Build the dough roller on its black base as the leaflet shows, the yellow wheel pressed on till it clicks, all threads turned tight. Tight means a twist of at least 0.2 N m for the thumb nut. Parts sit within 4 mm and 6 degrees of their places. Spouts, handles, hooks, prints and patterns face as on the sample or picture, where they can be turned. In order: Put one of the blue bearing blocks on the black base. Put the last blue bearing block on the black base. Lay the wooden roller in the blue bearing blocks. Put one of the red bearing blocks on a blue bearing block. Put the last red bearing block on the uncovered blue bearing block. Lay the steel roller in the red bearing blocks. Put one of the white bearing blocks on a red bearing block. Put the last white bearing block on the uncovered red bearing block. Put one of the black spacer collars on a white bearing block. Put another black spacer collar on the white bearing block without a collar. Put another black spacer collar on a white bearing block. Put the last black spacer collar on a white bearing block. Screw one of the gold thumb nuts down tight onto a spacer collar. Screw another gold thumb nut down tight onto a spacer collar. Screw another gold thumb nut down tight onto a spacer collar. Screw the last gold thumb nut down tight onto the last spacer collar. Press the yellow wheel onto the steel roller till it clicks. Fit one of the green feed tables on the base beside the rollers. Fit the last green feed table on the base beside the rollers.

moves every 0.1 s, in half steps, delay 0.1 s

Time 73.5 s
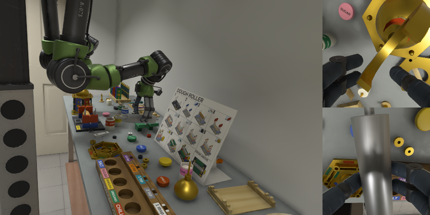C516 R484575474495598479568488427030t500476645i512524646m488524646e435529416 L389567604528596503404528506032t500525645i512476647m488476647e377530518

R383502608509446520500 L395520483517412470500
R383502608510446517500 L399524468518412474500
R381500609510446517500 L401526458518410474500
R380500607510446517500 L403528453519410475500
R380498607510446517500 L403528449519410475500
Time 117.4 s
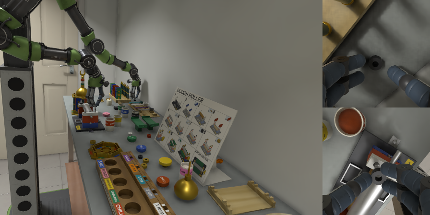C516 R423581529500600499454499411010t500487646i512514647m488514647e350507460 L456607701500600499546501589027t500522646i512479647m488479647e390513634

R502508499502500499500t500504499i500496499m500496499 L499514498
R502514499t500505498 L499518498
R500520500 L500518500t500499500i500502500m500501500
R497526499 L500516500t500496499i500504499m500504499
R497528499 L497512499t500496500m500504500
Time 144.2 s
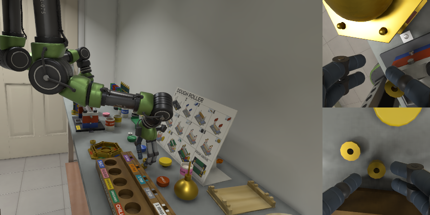C516 R495606443500600500563500422035t500474646i512525647m488525647e424530414 L391583566467594505593534485024t500520644i512479647m488479646e346530492

L474498435
L440498462
L427496499
L446498541t500496499
L480498569t500495499
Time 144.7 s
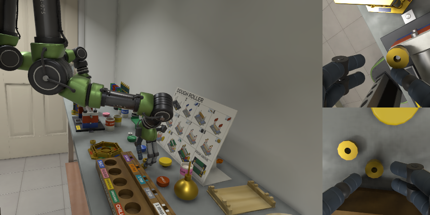C516 R495606442500600500562500422035t500474646i512525647m488525647e423530414 L387583556467594506593533484030t500526646i512478647m488479646e341529484

L524502566
L556504540
L561504493t500502501
L549500459t500503501
L528498456t500503501
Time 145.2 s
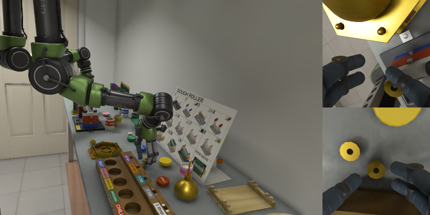C516 R495606443500600500562500422035t500474646i512525647m488525647e423530414 L391583566467594505593534484024t500520645i512478647m488479646e347530493

L510498469t500502500
hold
Lm500499501
hold
Li500499500
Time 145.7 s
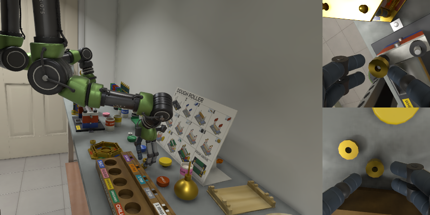C516 R495606442500600500562500422035t500474646i512525647m488525647e423530414 L395583560467594506593534485027t500523645i512478647m488479646e345530491

Lm500499500
hold
L497498499
hold
hold
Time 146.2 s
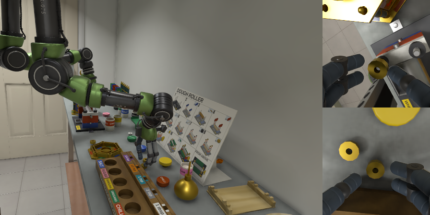C516 R495606442500600500562500422035t500474646i512525647m488525647e423530414 L395583560467594506593534485029t500523645i512478647m488478647e345530491

hold
R499504503 L480500481
R500508504 L460498466
R498512505 L439498474
R498516501 L429496500t500498500
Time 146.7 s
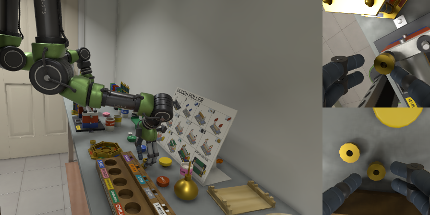C516 R495607443500600500562500422035t500474646i512525647m488525647e424530414 L392583557467594506593533484032t500527646i512477647m488478647e343530488

R498518501 L446498541t500495500
R498518501t500501499i500498499m500498499 L480498569
R497516504t500505499i500495499m500495499 L524502566t500497500
R499512503t500504500m500496500 L556504540
R501508502t500504500i500495500m500495500 L562504495t500502500
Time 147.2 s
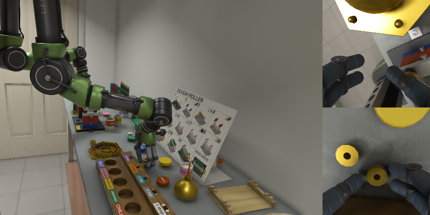C516 R495611443500600500562500422029t500476645i512522646m488523646e425530414 L387583565467594505593533484025t500520645i512477647m488478647e345530489

Rt500504500i500495500m500495500 L548502457t500503500
R498502496t500505500i500496500m500495500 L510498436t500502500
Rt500504500i500495500m500495500 L474498435
Rt500499500i500495500m500499500 L441498464
Ri500495500 L429498500
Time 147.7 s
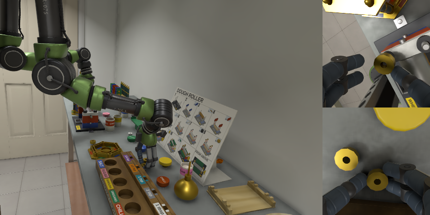C516 R495612443500600500562500422019t500481646i512516647m488517647e425530414 L392583557467594506593534484032t500526646i512477647m488478647e343530488

Rt500503499i500499499m500498499 L447498543t500496499
Rt500509497i500497498m500494498 L481498568t500495499
Rt500514495i500495497m500491497 L525500568
Rt500509497i500495498m500492498 L557504542
L563504497t500503501
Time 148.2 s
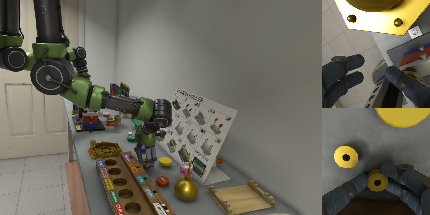C516 R495612443500600500562500422015t500483644i512514646m488517647e425530414 L387583565467594505593533484025t500519644i512477647m488478647e345530489

Rm500491497 L550502461t500505501
Rt500508498 L528498456
Rt500509497i500494498m500490496
Rm500490497
L499500498
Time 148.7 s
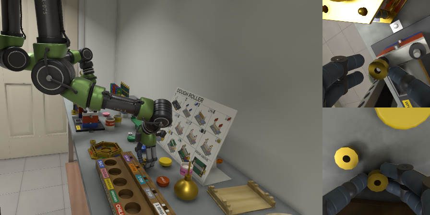C516 R495612443500600500562500422015t500483645i512513646m488517646e425530414 L395583560467594506593534485029t500524645i512477647m488478647e345530491

hold
hold
hold
R497474499 L479498479
R496452506500498500500 L459498464
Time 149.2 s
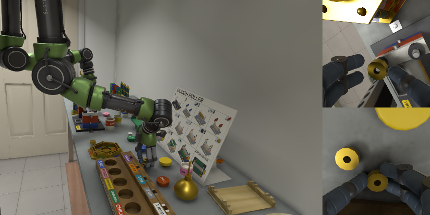C516 R495612443500600500562500422015t500483645i512513646m488517647e425530414 L395584560467594506593534485029t500524645i512477647m488478647e345530491

R482436537500490500500t500508498i500497499m500491497 L437498474
R463436573499482503500 L428496503t500498500
R439444600497474504500t500508497i500496499 L446498541t500496500
R419454614497468504500t500510496i500495498m500490496 L480498569t500495499
R403462614498468505500t500511496i500494498m500489496 L524502566t500496499
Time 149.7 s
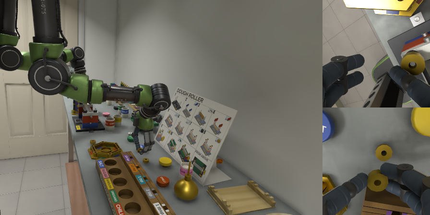C516 R489600455499600499571500429015t500483645i512514646m488517647e423530414 L384583559467594505593533484028t500523645i512477647m488478647e342529484

R395466611498468505500i500493498m500488496 L556506540
R390468605500470504500 L564504494t500502501
R385466598502470504500 L548500457
R381466594502470504500 L510498438t500503501
R379464590502472504500 L472498436
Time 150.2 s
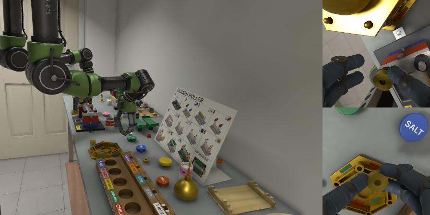C516 R467593479497600496585500447015t500483645i512513646m488517647e420530412 L394584563467594506593534485028t500523646i512477647m488478647e346530492

R378464593504474503500 L443498463
R379464595504474503500 L429498500t500497499
R380464597504476503500 L449498542
R381466598504476503500 L480498569t500495499
R381466598504478500500 L525500568t500497499
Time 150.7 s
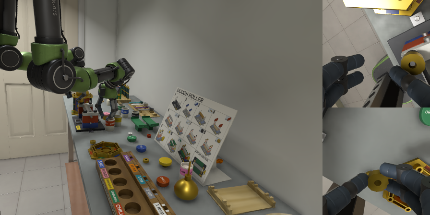C516 R442585499497600497593502465015t500483645i512513646m488517647e423530416 L384583559467594505593533484028t500522645i512477647m488478647e342529484

R381468598504480500500 L556504540
R381470594504480498500 L562504495t500502501
R384476586505482497500 L552500460t500504501
R406494564505484497500 L528498456
R434510542505490497500
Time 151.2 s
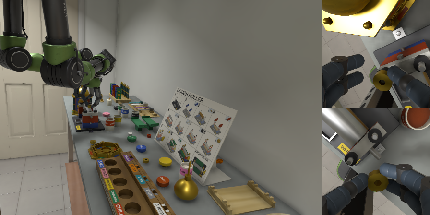C516 R418579519499600499598500479015t500483645i512513646m488517647e424529429 L394584563466594505593534484028t500523645i512477647m488478647e346530492

R465514523 L502498486
hold
Rt500507498i500498499m500490496 L502500499
hold
hold
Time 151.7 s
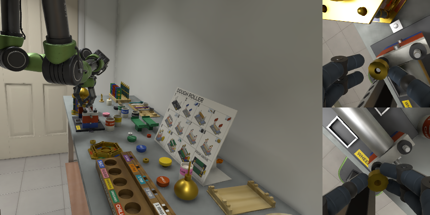C516 R412581524500600500598500482015t500483645i512513646m488517647e423528434 L395584560467594506593534485029t500524645i512477647m488478647e345530491

Ri500497499
R497498495500498500500
hold
R499500498 L500498496
hold
